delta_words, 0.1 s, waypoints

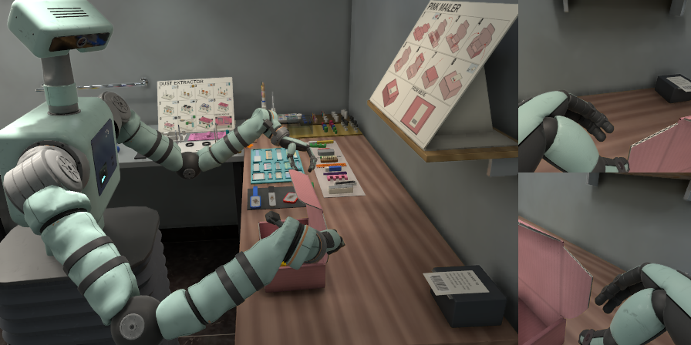R 102 522 763, -11 80 59, 93 -13 35, 31, tips 13 18 104, 18 61 106, 4 61 105. L 104 491 1153, 7 69 -72, -99 -2 -11, 30, tips 12 -18 104, 17 -61 106, 3 -61 105. Base. Camera 688, -2 40 92, 100 6 0

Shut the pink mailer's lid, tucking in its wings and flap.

R right 36 up 30 away 24 tipaway 8 cw 14 tipleft 10 open 1t500500500m500500500 L tipaway 1 ccw 1 tipleft 1 close 1t500500500i500500499m500500500 B500500500
